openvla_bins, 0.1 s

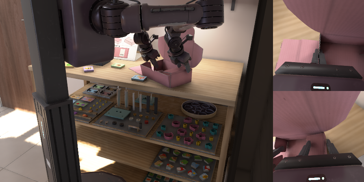R 244 -121 1325, 38 55 75, 62 45 -64, 55. L 113 -145 1489, 42 65 63, 60 32 -73, 2. Base. Camera 506, 0 -92 -40

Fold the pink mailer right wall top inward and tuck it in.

128 128 127 128 128 128 127 129 128 127 128 128 129 0 128 128 128
